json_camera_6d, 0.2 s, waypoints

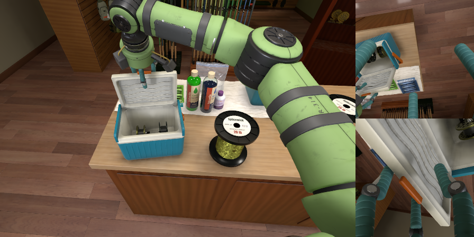R -109 -140 567, -5 33 94, 11 94 -33, 59. L -365 -88 290, 0 69 73, -97 19 -18, 102. Camera 609, 0 -69 -73
{"right": {"position": [-0.109, -0.140, 0.567], "rotation": [0.993, -0.089, 0.082, 0.111, 0.939, -0.325], "gripper": 0.059}, "left": {"position": [-0.365, -0.088, 0.290], "rotation": [0.262, 0.703, -0.661, -0.965, 0.192, -0.179], "gripper": 0.102}}

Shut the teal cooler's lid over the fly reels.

{"right": {"position": [-0.101, -0.087, 0.547], "rotation": [0.993, -0.088, 0.084, 0.108, 0.955, -0.275], "gripper": 0.071}, "left": {"position": [-0.365, -0.088, 0.290], "rotation": [0.262, 0.703, -0.661, -0.965, 0.191, -0.179], "gripper": 0.102}}
